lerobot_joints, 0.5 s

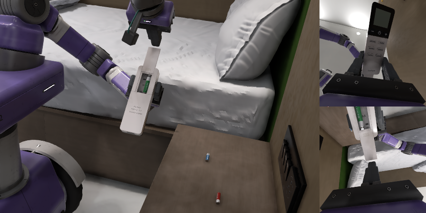R joints 12 41 47 99 -10 40 -59, 451 105 439, 0 70 -71, -100 0 0, 0. L joints 71 110 67 100 14 53 -123, 448 43 339, 21 -78 59, 98 14 -15, 53. Torso joints 7. Camera 634 -641 626, -19 88 -43, 96 25 9
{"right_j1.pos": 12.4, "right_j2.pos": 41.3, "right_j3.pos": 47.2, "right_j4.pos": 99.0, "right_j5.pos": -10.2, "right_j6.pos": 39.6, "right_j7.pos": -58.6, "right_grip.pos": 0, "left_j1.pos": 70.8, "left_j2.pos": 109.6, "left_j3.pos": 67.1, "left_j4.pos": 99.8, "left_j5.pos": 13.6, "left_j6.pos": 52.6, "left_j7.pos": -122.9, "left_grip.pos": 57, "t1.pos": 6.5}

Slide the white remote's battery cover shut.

{"right_j1.pos": 18.5, "right_j2.pos": 42.4, "right_j3.pos": 47.6, "right_j4.pos": 103.4, "right_j5.pos": -10.8, "right_j6.pos": 36.8, "right_j7.pos": -63.4, "right_grip.pos": 0, "left_j1.pos": 70.8, "left_j2.pos": 109.6, "left_j3.pos": 67.1, "left_j4.pos": 99.9, "left_j5.pos": 13.6, "left_j6.pos": 52.6, "left_j7.pos": -122.9, "left_grip.pos": 45, "t1.pos": 6.6}
